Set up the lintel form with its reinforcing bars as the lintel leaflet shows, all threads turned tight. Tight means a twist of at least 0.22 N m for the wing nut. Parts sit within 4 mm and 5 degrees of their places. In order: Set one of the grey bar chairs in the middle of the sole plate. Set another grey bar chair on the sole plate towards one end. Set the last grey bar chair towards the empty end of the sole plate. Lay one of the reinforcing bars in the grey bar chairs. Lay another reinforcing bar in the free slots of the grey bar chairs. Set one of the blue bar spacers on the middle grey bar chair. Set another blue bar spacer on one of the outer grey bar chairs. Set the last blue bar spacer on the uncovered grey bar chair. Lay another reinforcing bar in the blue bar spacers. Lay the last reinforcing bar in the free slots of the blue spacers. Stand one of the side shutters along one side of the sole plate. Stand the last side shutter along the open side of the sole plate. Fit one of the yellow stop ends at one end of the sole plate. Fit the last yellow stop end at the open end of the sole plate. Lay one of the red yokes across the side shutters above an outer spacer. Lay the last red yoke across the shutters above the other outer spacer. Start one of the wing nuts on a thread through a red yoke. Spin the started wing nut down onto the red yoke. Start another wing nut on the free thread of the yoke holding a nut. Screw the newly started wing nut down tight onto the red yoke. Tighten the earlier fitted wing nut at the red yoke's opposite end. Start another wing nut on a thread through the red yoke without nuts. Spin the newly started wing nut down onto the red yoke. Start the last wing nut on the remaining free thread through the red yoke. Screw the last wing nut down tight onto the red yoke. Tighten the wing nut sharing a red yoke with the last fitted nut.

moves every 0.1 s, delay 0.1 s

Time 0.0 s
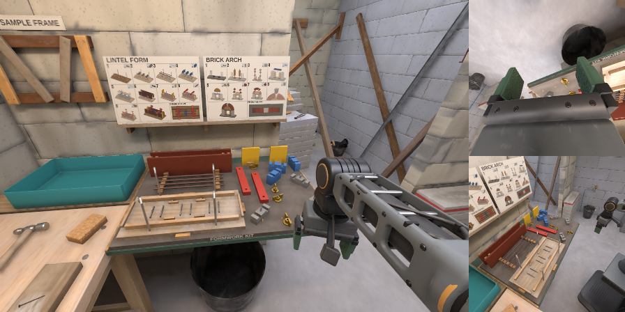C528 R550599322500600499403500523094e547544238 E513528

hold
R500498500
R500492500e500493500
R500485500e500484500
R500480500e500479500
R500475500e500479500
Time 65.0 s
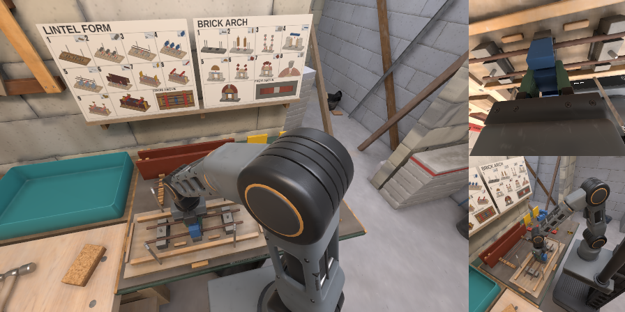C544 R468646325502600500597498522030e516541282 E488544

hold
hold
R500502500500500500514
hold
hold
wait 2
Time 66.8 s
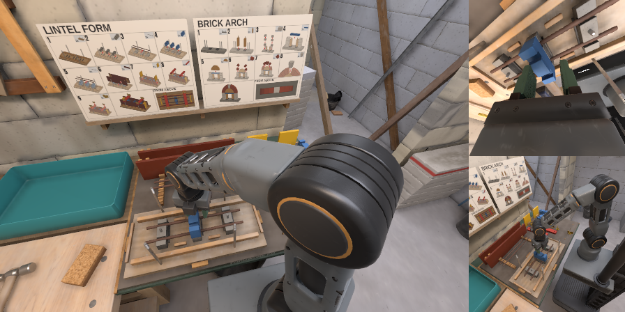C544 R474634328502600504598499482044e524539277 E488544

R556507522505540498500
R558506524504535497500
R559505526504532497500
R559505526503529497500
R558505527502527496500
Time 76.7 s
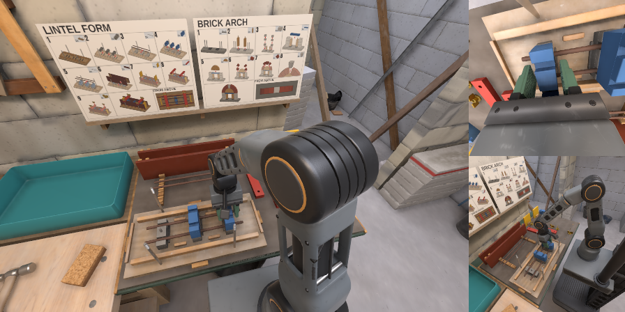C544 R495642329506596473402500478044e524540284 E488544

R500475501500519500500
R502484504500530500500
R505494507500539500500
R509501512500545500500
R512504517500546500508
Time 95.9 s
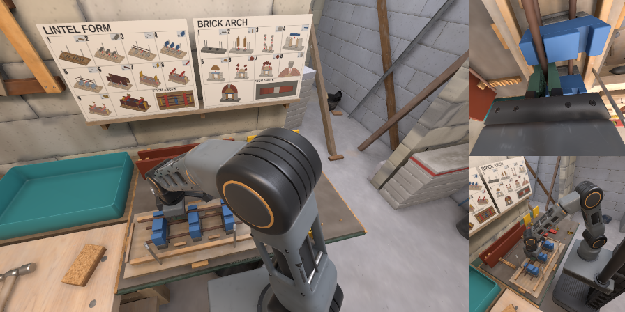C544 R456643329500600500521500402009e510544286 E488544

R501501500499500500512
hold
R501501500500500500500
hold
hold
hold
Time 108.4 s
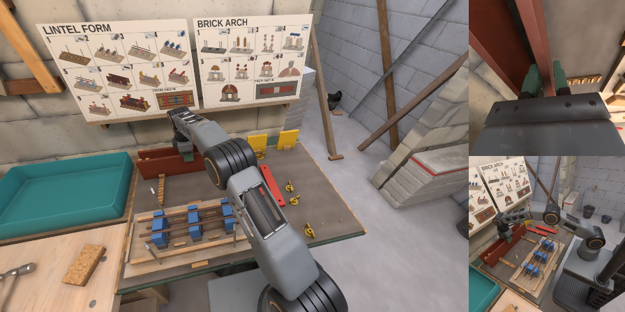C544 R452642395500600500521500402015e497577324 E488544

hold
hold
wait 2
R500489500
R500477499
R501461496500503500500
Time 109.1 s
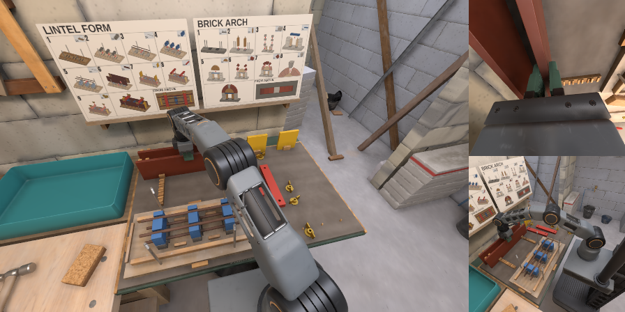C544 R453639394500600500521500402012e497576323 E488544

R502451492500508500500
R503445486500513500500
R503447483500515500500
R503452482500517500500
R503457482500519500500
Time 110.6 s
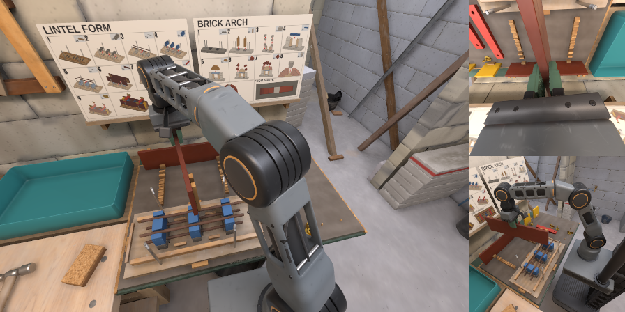C544 R457591360501600500404501472012e511547295 E488544

R503496472499540500500
R503497473499539500500
R504498474500539500500
R505499475500539500500
R505503478499539500500
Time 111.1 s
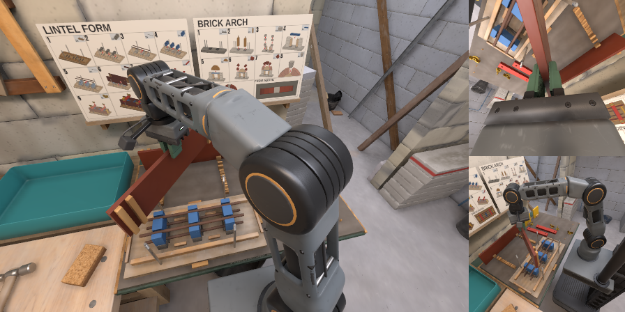C544 R459590344500600501416500554012e519541282 E488544

R505506482499538500500
R505510488500532500500
R506514494500526500500
R507525502500520500500
R507536508500515500500
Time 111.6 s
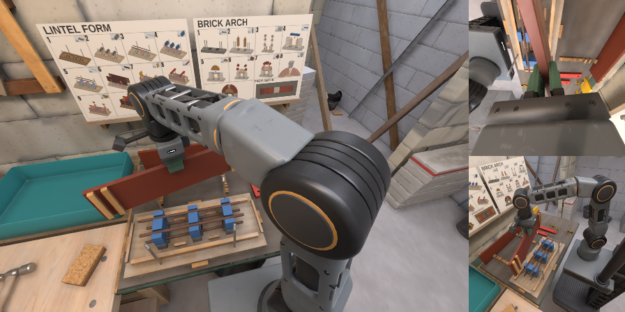C544 R462597337501600500463500593012e522539278 E488544

R506545509500510500500
R505549507500507500500
R503548504500504500500
R502543502500502500500
R501531501
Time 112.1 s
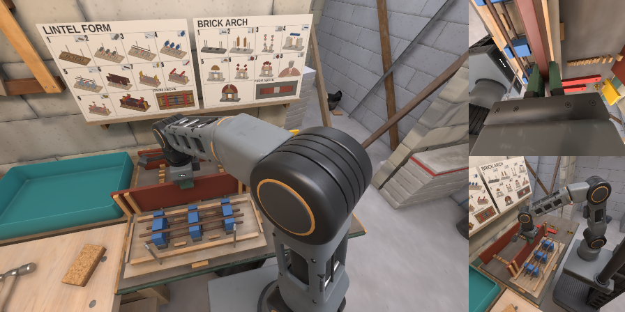C544 R464620340500600500478500598012e519541283 E488544

R501518500
R500507499
hold
hold
hold
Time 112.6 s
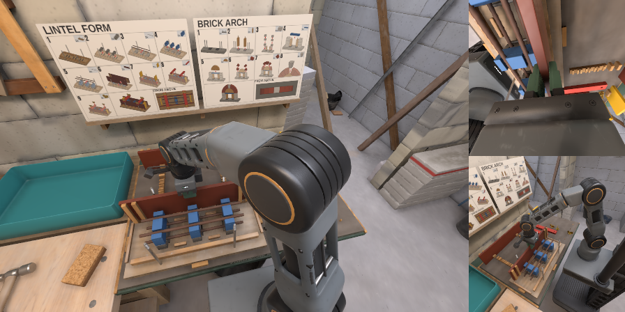C544 R464630340500600500478500598012e516542285 E488544

hold
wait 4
R501502496
R501505492499501501500
R501507493
R500507498500500500500
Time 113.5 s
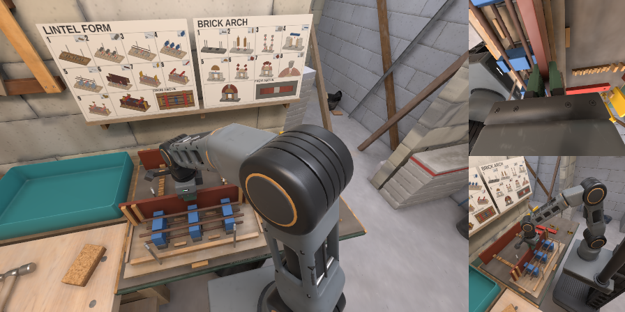C544 R465632338499600499479500598012e517542285 E488544

R500505502
R499501504
R501500504500500502500
R503501502500500503500
R504501502
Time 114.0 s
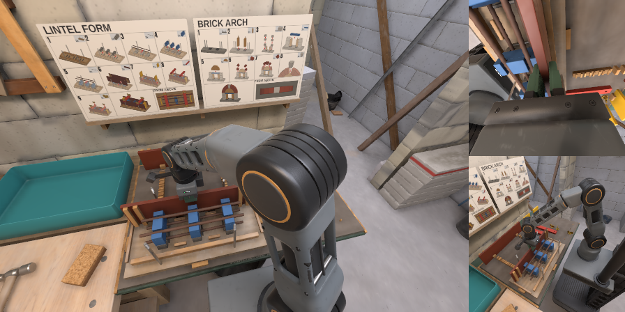C544 R465634339498600499479501598012e516542286 E488544

R505500502
R502502501501500499500
R500505501501500497500
R499507500
R499507499
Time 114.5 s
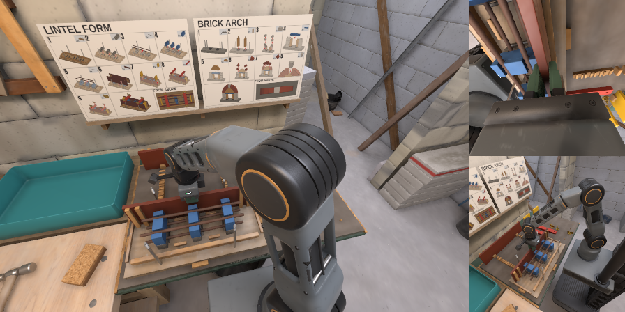C544 R465636339500600499479501598012e515542287 E488544

R499504499
hold
hold
R500501500500500500514
hold
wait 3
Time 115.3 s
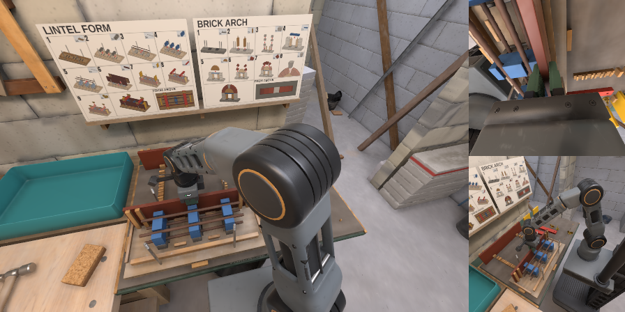C544 R465637339499600499479500598015e515543287 E488544

hold
hold
hold
hold
hold
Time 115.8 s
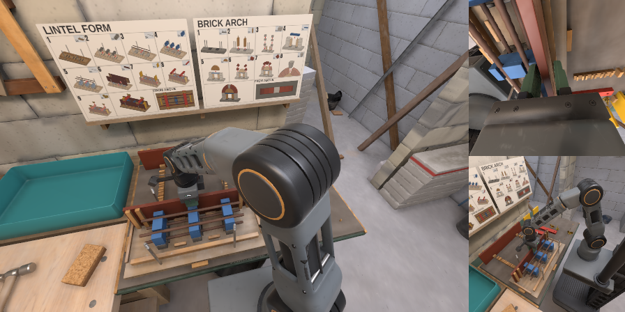C544 R465638339499600499479500598026e515543287 E488544

R500491500
R500481502
R497474511500500501500
R494474523500500502516
R491483539500500504500
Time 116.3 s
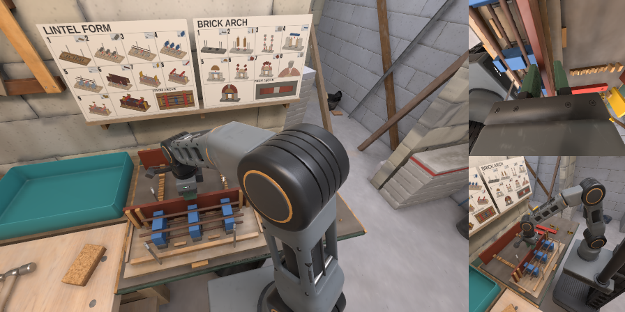C544 R464629342498600500479500598026e516542286 E488544

R488494551500500506500
R486501558500500507500
R486504559500500507500
R486506558500500506500
R486506558501500506500
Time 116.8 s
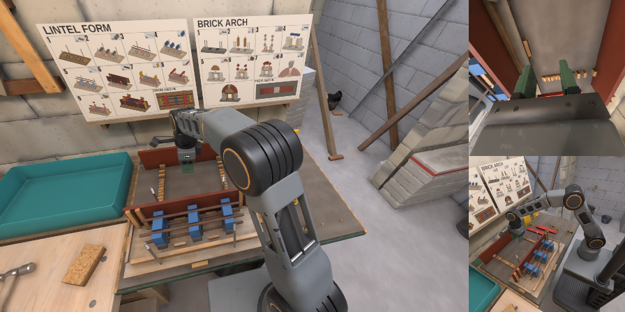C544 R457627374487599499479498598042e507554307 E488544

R486506557501500507500
R486506556501500507500
R488507550501500506500
R490508541500500505500
R494509525500500503500
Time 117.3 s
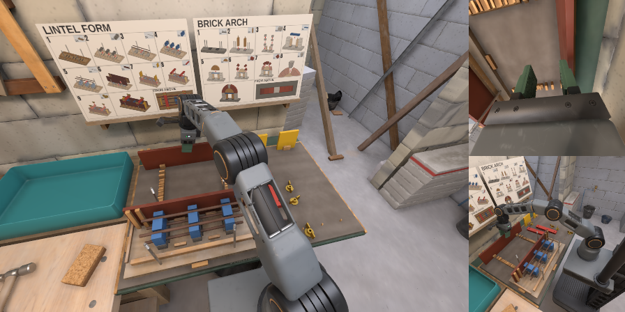C544 R450631402476597499479496598042e501578327 E488544

R497510513501500502500
R498506505
hold
hold
hold
hold
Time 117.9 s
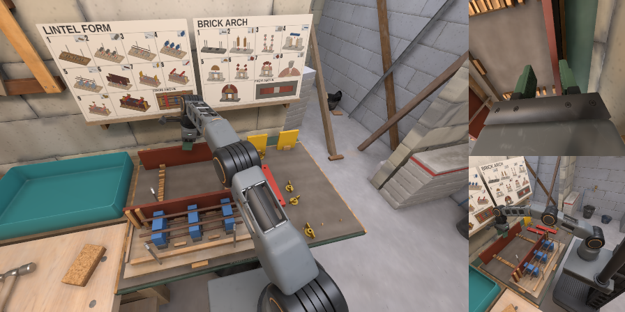C544 R449634405474597500479495598042e501584330 E488544

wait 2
R498508503499500500500
R497516506
R497520507499500500500
R498516506
R499509503
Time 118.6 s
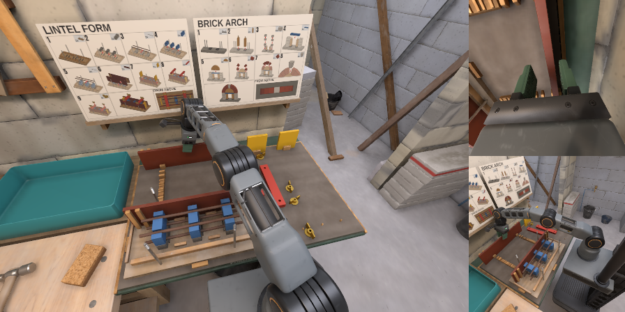C544 R448640407474597498479496598042e499592333 E488544

R500503501
hold
R500499500500500500460
R500500501500500500460
R500500500500500500460
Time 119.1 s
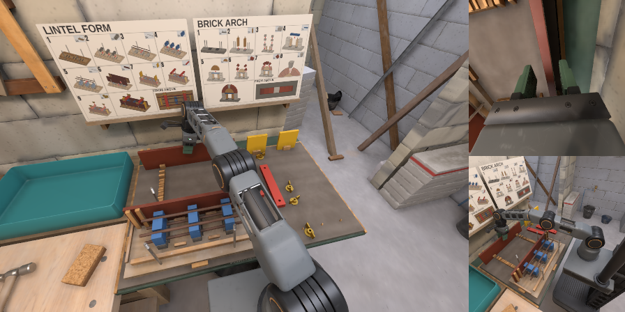C544 R448641408474597498479496598042e499593333 E488544

hold
R500500500500500500463
hold
hold
hold
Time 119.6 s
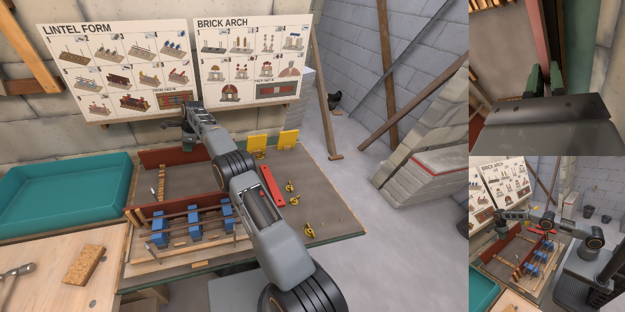C544 R448641408474597498479496598012e499593333 E488544

hold
hold
R501492498502501501500
R501483496504501501500
R501476494507500501500
R502474492508500501500
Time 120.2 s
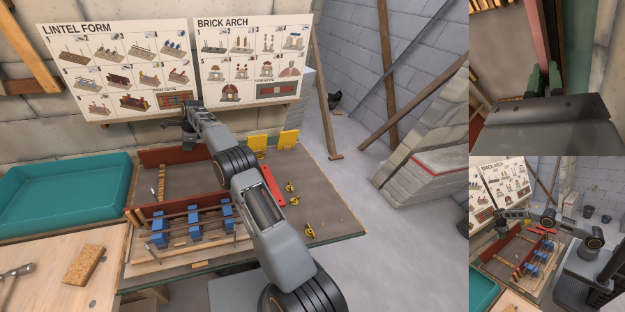C544 R448639407473596501479493598012e500587331 E488544

R502468493505500501500
R502461495
R502454494
R502450489
R504451481
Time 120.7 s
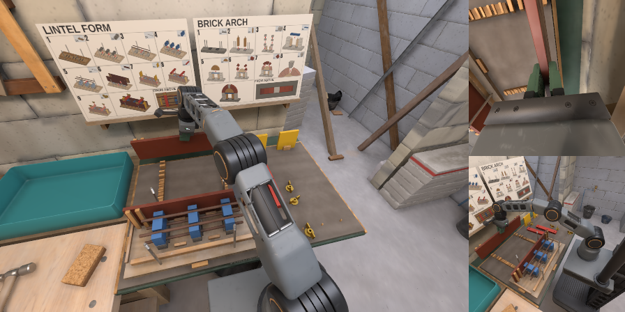C544 R449618403472596508479486597012e503572323 E488544

R506457475
R508465467
R509472460
R510481454
R512488450499500500500
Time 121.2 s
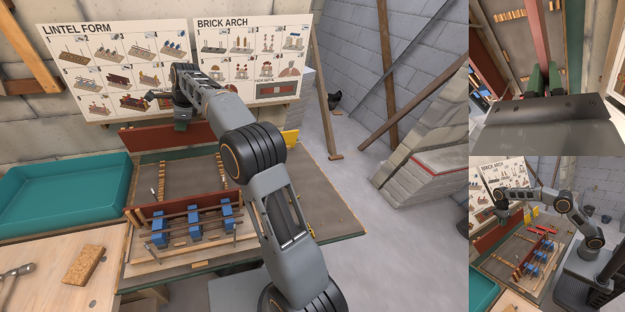C544 R452599388472596509479485597012e508556311 E488544

R513492447
R512493447498500499500
R512494447496500499500
R512494447495499499500
R513495447493499498500
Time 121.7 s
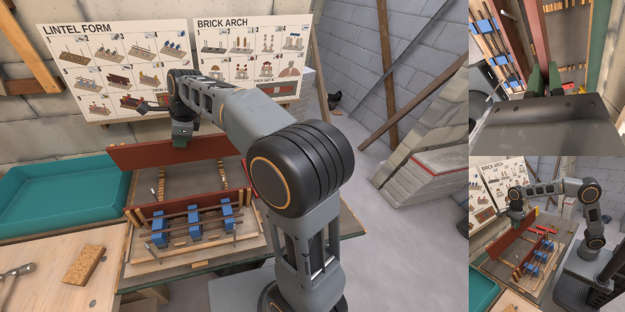C544 R459595357473596505480489597012e522540283 E488544

R512496446491500498500
R511497447493500499500
R511498448497499499500
R511502449
R509509455499500500500
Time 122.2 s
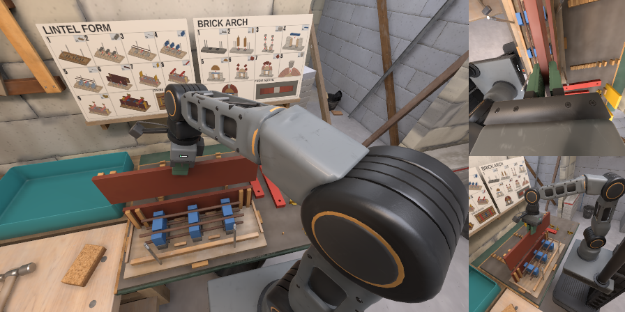C544 R465594331475597495479499598012e532538269 E488544

R507519464
R506528472
R504538479
R503545485
R502545491
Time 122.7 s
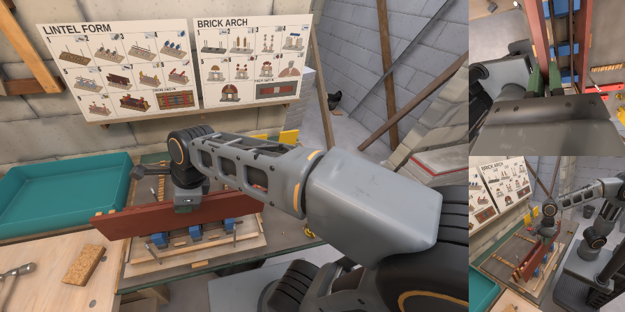C544 R469610311474597495479500598012e542538260 E488544

R502541496
R501531498
R501519499
R501507500
hold
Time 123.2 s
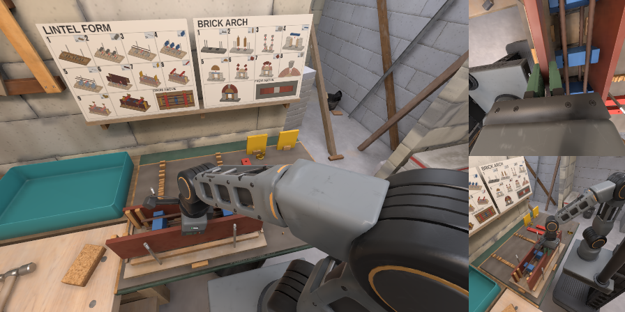C544 R469627309475597494479500598012e538538264 E488544

R500499500
R500499500
hold
hold
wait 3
R499504504500500499500
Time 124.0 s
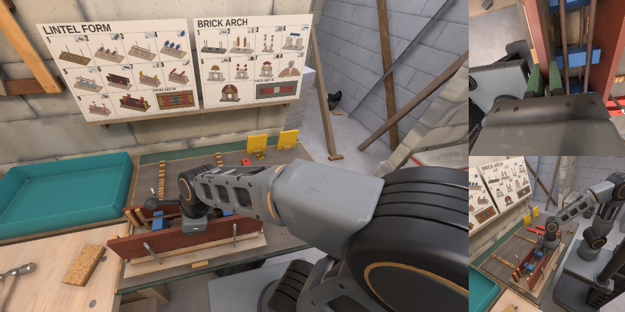C544 R469628309475597494479500598012e538538264 E488544

R497509507500500498500
R498510506
R500508502
R501504497
R501501496
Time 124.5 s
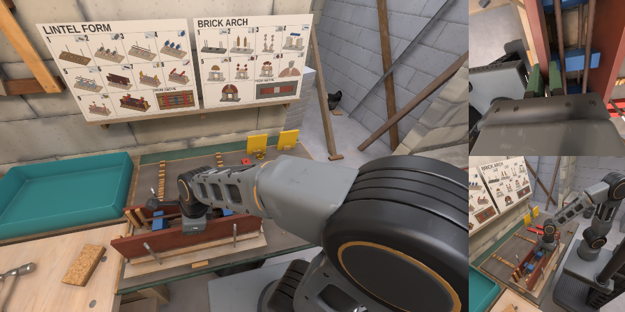C544 R468633311476597494479501598012e534537267 E488544

R502501497500499501500
R504502499499500503500
R505501500
R505500500
R503502500499500498500
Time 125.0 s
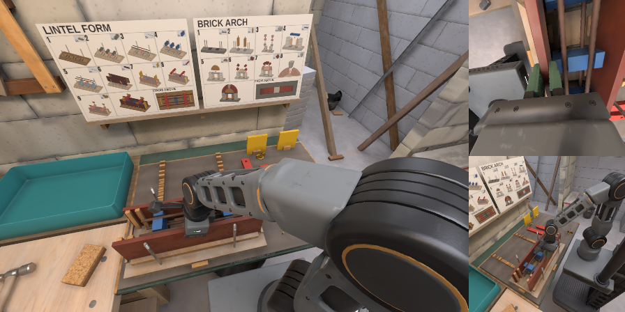C544 R470634311474596494479500598012e535537266 E488544

R501505499499500497500
R500507499500500497500
R499508500
R499505500
R500501500
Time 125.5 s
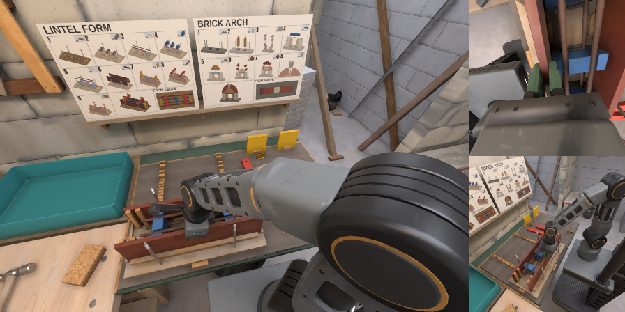C544 R469637311476597495479500598012e532538269 E488544

hold
hold
R501501500500500499514
hold
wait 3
R500500500
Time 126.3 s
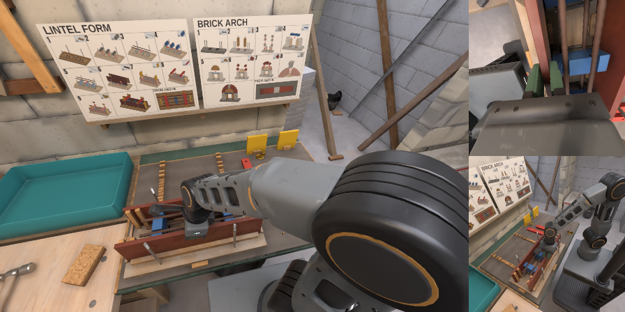C544 R469637311476597494479500598019e532538269 E488544

hold
hold
hold
hold
R500489500
R502478502
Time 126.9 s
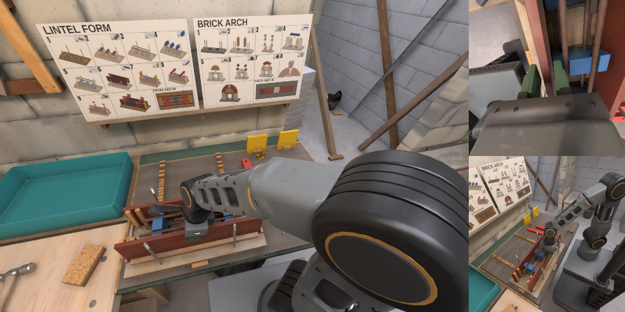C544 R469637311477597494479501598026e533537268 E488544

R513473511
R525474522
R536482533
R544492540
R546499544501500500500
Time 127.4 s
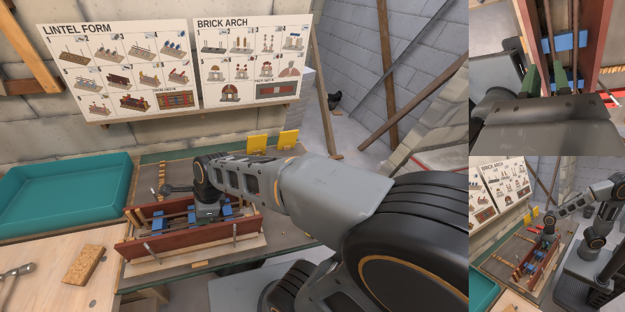C544 R481624322476597494479500598026e537538263 E488544

R546502545501500500516
R546503547501500500500
R545504548
R543505550502500499500
R541505551
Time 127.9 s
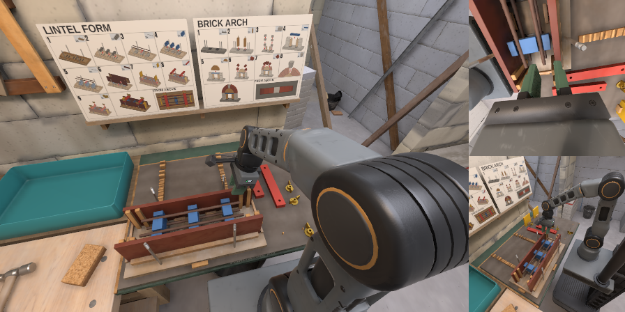C544 R506625347475597495479499598029e532538277 E488544

R537504553
R534505555501500500500
R529506558502500500500
R524505560
R517505562
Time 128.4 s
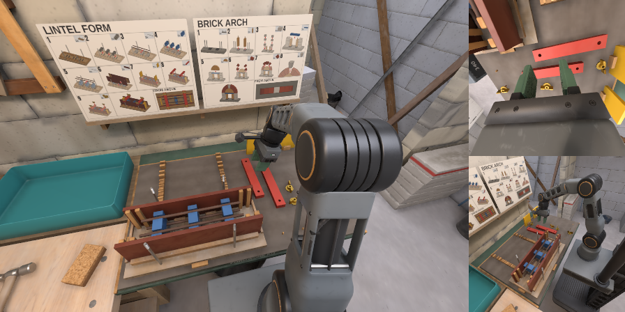C544 R523627373475597497479498598042e534544297 E488544

R511506564502501500500
R505506565
R500506564
R496507558501500500500
R494508547
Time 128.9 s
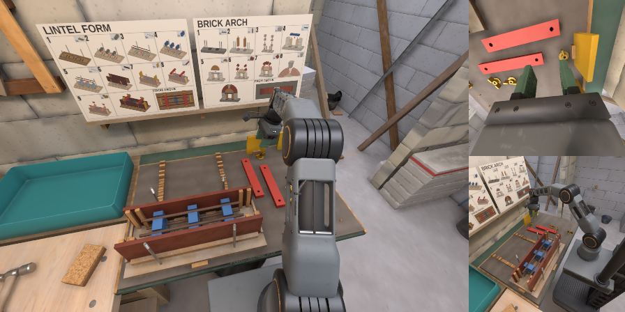C544 R529630410475597498479496598042e536569330 E488544

R494509531
R496511517502500501500
R498507507
hold
R500501501500500500500
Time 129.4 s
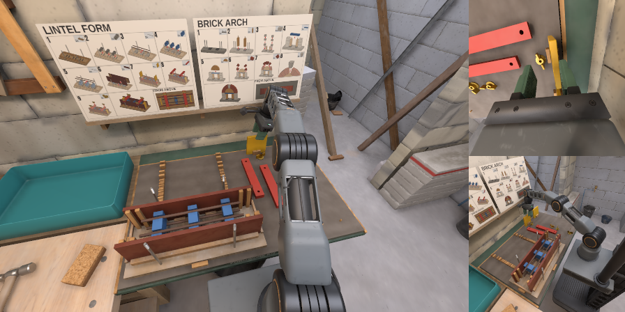C544 R527633422474597500479494598042e536581337 E488544

hold
hold
hold
hold
R499506503499500500500
R498512506
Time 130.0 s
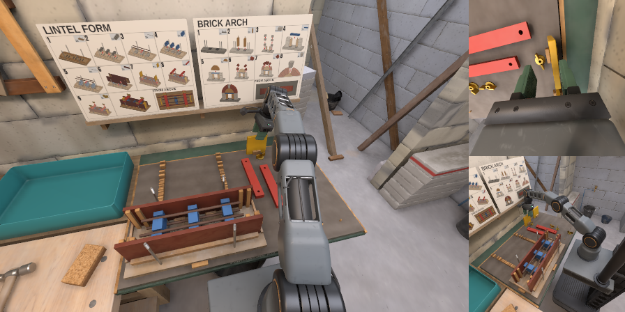C544 R527634422474597500479495598042e536583338 E488544

R498519507499499500500
R499520505
R499518504
R499512503
R499507502
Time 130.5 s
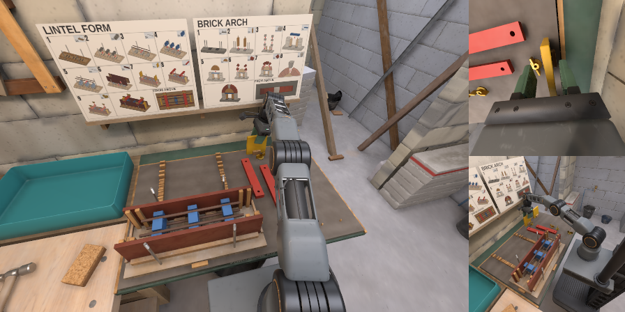C544 R526642425474597498478496598042e536591341 E488544

hold
hold
R500500500500500500460
R501500500500500500460
R501500500500500500460
hold
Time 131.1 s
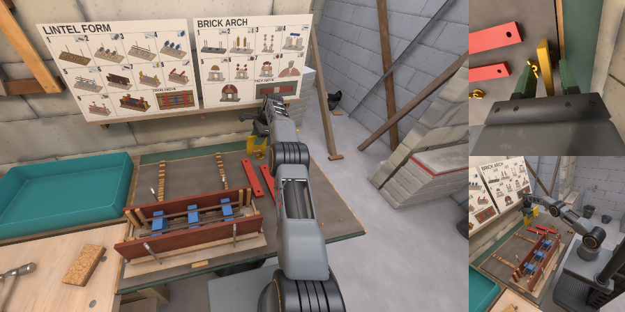C544 R526644425474597498478496598036e536592342 E488544

R500500500500500500464
hold
hold
hold
hold
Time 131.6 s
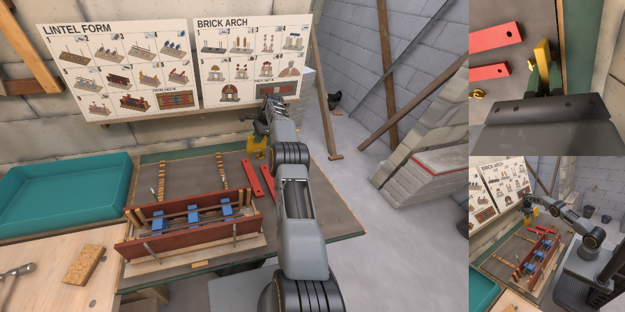C544 R526644425474597498478496598011e536592342 E488544

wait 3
R500492499502500501500
R500484497505500501500
R501478495507500501500
R501477493508500502500
R500473488505496501500
